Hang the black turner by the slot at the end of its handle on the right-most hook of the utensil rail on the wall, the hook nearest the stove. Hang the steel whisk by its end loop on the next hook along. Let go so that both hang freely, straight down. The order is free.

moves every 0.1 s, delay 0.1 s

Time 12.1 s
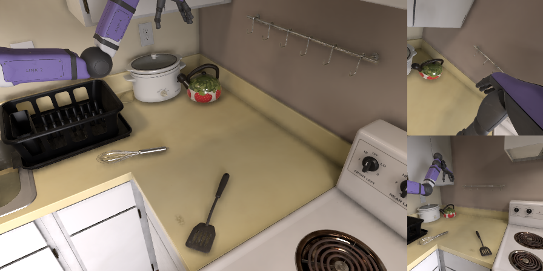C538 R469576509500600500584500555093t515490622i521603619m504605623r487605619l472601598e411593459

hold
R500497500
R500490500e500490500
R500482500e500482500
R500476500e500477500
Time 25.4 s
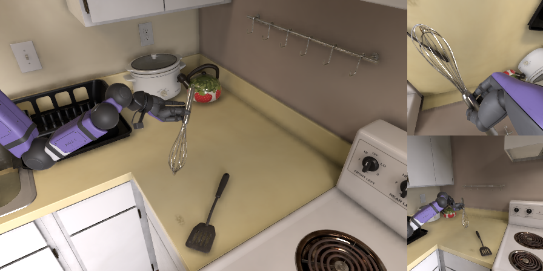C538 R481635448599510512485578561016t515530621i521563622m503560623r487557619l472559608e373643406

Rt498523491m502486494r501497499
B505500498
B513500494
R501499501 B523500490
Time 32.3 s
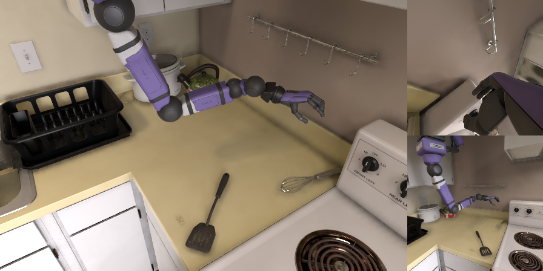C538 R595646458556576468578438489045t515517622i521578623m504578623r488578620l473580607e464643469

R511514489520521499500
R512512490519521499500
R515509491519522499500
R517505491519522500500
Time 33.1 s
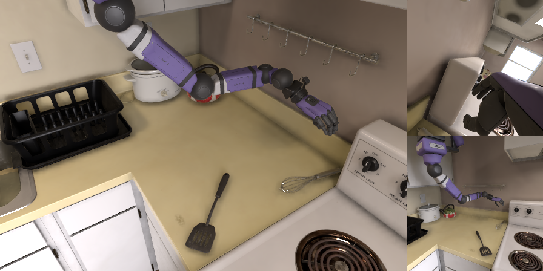C538 R606652451543589484550462422045t515517622i521578623m504578623r488578620l473580607e493625478

R510494496508509502500
R505497498504505501500
hold
hold
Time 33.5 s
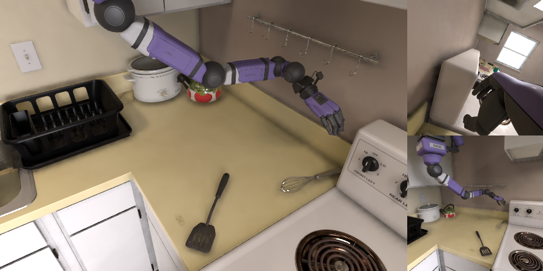C538 R610649449540591489538473412045t515517622i521578623m504578623r488578620l473580607e503614480

hold
B506501500
B517505500
B527509500
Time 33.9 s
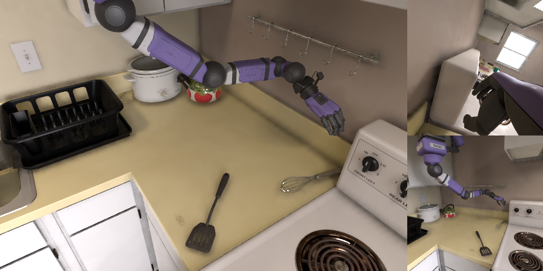C538 R611650450539591489538473412045t515517622i521578623m504578623r488578620l473580607e504614480

B528510500
B518506500
hold
hold
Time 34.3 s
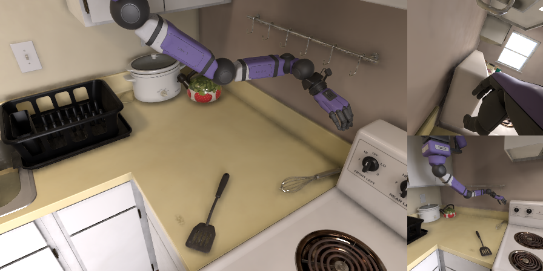C538 R620649456540591489538473412045t515517622i521578623m504578623r488578620l473580607e512614485

hold
hold
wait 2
R500501500
R500504500e500504500
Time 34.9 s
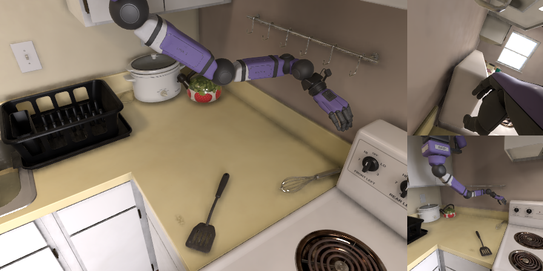C538 R620649455539591489538473412045t515517622i521578623m504578623r488578620l473580607e512614485

R500509500e500510500
R500515500e500516500
R500520500e500520500
R500525500e499522500
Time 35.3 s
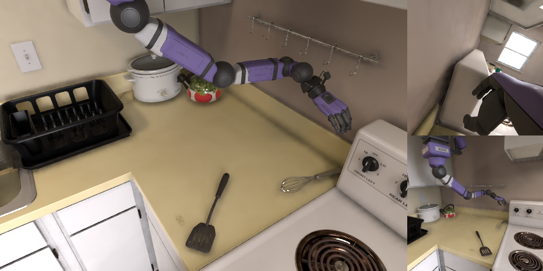C538 R620653455539591489538473412045t515517622i521578623m504578623r488578620l473580607e512618485

R500527500e499522500
R500524500e499521500
R500520500e500521500
R500521500e500522500
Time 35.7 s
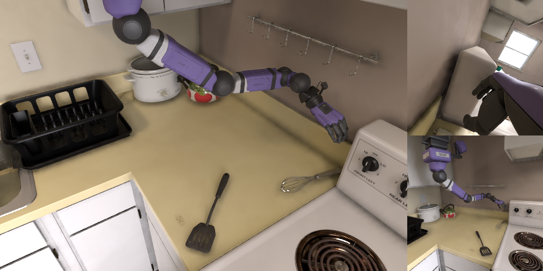C538 R620664455539591489538473412045t515517622i521578623m504578623r488578620l473580607e512627485

R500522500e500522500
R500521500e500521500
R500521500e500521500
R500521500e500521500
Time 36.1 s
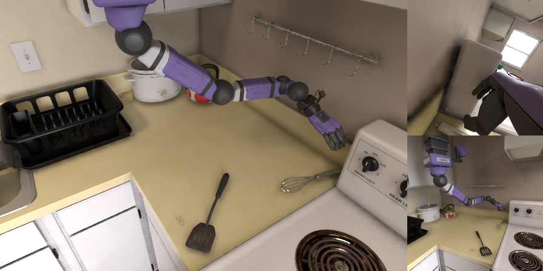C538 R620673455539591489538473412045t515517622i521578623m504578623r488578620l473580607e512636485

R500520500e500521500
R500521500e500521500
R500521500e500521500
R500521500e500521500
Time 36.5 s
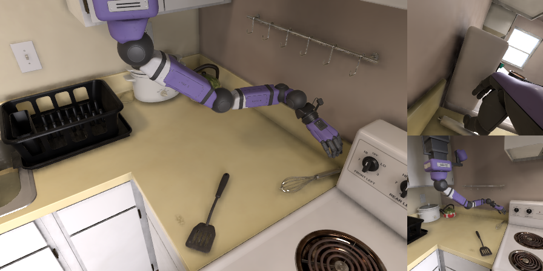C538 R620681455540591489538473412045t515517622i521578623m504578623r488578620l473580607e512645485

R500520500e500521500
R500520500e500521500
R500520500e500521500
R500517500e501520500
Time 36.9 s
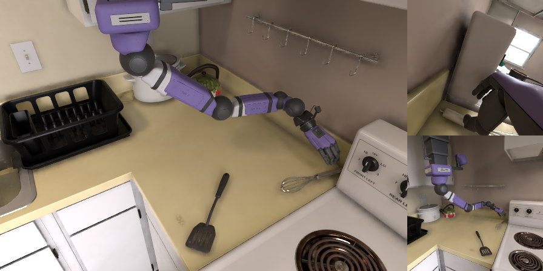C538 R620690455539591489538473412045t515517622i521578623m504578623r488578620l473580607e512654485

R500511500e501516500
hold
hold
hold
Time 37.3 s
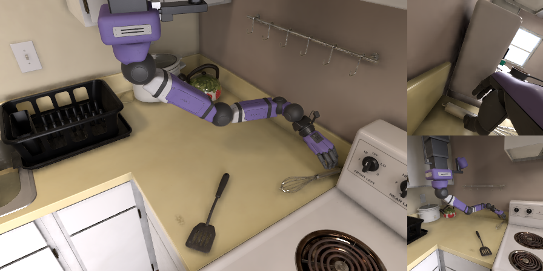C538 R620695455539591489538473412045t515517622i521578623m504578623r488578620l473580607e512660485

hold
hold
R499501498500499503500
R498502496501498506500
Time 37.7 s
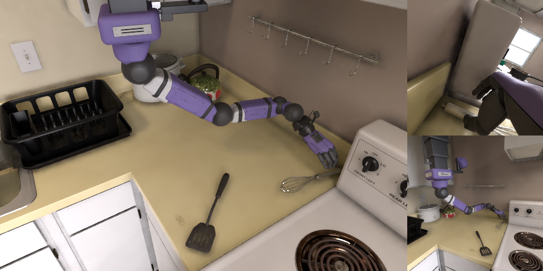C538 R620695455539591489539473412045t515517622i521578623m504578623r488578620l473580607e512660485

R497502493501497510500
R496503491501495513500
R496503490502495515500
R496506491502495515500
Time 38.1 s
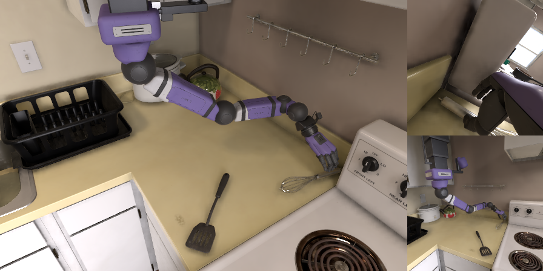C538 R618697452525596492547481414045t515517622i521578623m504578623r488578620l473580607e515657483

R497511494501496511500
R497517496501498507500
R498522498
R501522499500500501500
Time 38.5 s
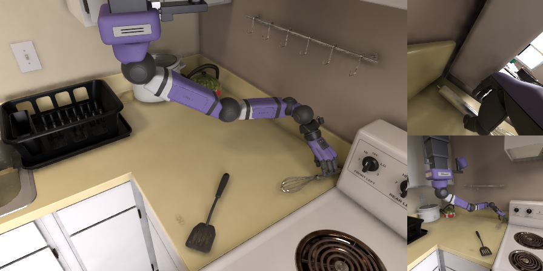C538 R616702450511599495553489416045t515517622i521578623m504578623r488578620l473580607e519652481

R500519500
R500512500
R500506500
hold
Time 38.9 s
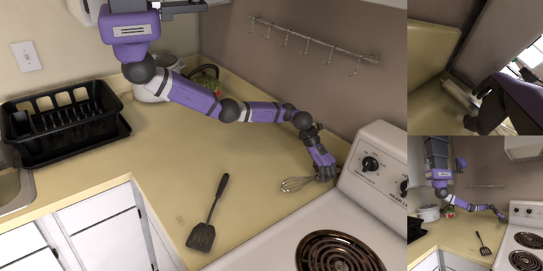C538 R616709450511599494553490416045t515517622i521578623m504578623r488578620l473580607e518653480

hold
hold
R500501500
R500503499
R500504499
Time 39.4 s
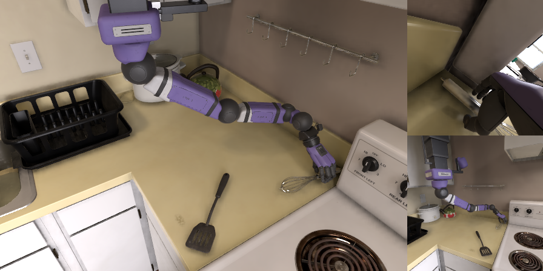C538 R616709450511599494553489416045t515517622i521578623m504578623r488578620l473580607e518653480

R500505500
R500505500
R500505500
R499500500
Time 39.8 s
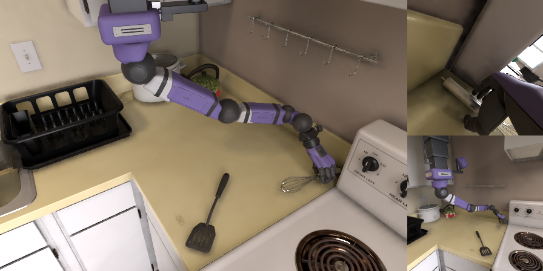C538 R616710450511599495553489416046t514517622i521578623m504578623r488578620l473580607e518653480

hold
hold
hold
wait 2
R500499500499500501500t500506500i500495500m500494500r500495500l500495501
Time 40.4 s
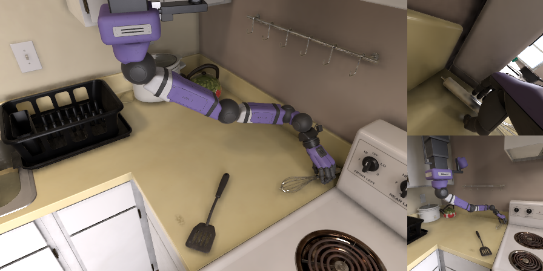C538 R616710450511599494553490416045t515517622i521578623m504578623r488578620l473580607e518653480

R500498500499500502500
R501497500499500502500t500505500i500494500m500494500r500495500l500495501
R501497500499500502500t500504500i500494500m500494500r500494500l500495500
R501498500499500502500t500503500i500494500m500494500r500494500l500496500
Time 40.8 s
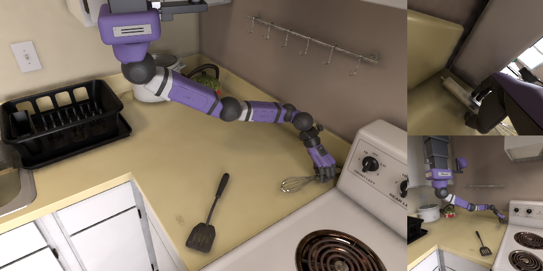C538 R616710450508599493553490416033t515523622i521572623m504571623r488572620l472574608e520651481

R500499500t500504500i500494500m500494500r500494500l500495500
Rt500504500i500494500m500494500r500494500l500494500
Rt500504500i500494499m500494500r500494500l500494500
Rt500504500i500494499m500494500r500494500l500495500
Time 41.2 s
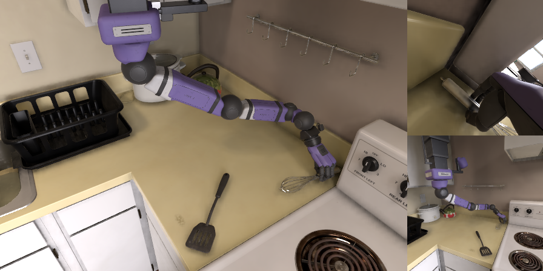C538 R616709450507599492554490416021t515527622i521564623m504563623r488564620l472567608e521649481

Rt500499500i500499500m500494500r500494500l500495500
Ri500501501m500494500r500494500l500496500
Rt501512496i500496499m500498498r500497500l500495500
Rt502524492i499490498m500496497
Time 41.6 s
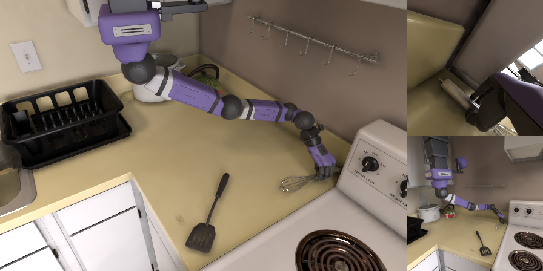C538 R616709450507599492554490416019t515526622i521563623m504558624r488557620l472561608e521649481

Rt503531487i499486496m500494496r500497499
Rt503528488i499485495m501492496r500495498
Rt502527489i500482495m501490496r501493497l500498500
hold
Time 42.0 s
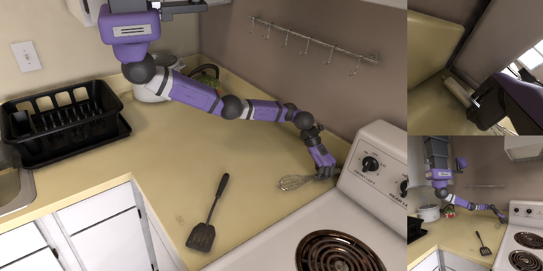C538 R616709450507599492554490416015t516531621i520563623m504559623r487556620l472558608e521649481

R500498500r501496498
R500496501t501529488i499485496m500492497r500497499
R500491501
R500486501499499500500
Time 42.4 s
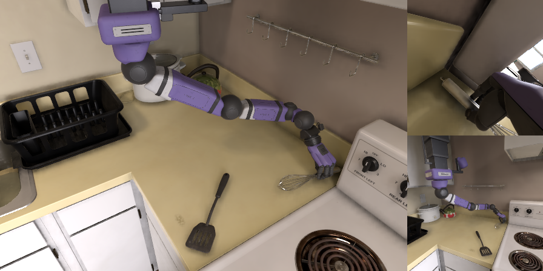C538 R616708450507599492553490416015t516529622i522560622m504558623r488556619l472557607e521649481

R499483502497497499500
R498481504495495499500
R496479507492492498500
R494477510489489496500
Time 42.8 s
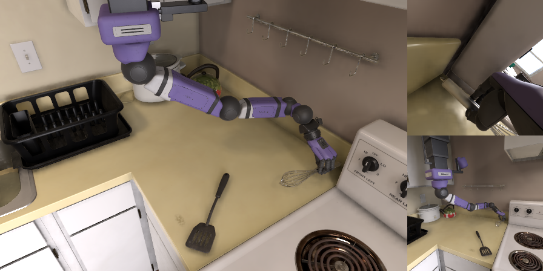C538 R615701451509599488558485420015t515529622i522560622m504558623r487556619l472557607e519651482

R487477513485486495500
R483475514482484494500
R479470515480485494500
R476464514480486493500
